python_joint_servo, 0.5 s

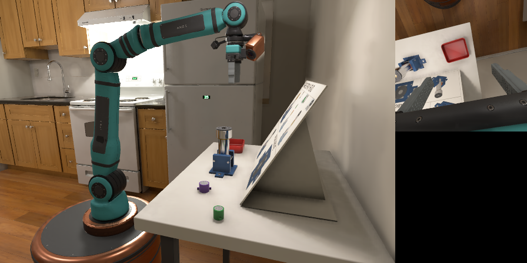R joints 12 2 79 0 98 4, 655 -122 270, 0 1 -100, 27 96 1, 110. Camera 566 -1076 285, -6 97 -22, 100 5 -2
arm.servo_j([0.205, 0.038, 1.388, 0.008, 1.716, 0.069])
arm.gripper.move(0.110)

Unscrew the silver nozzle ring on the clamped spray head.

arm.servo_j([0.388, 0.034, 1.437, 0.002, 1.672, 0.292])
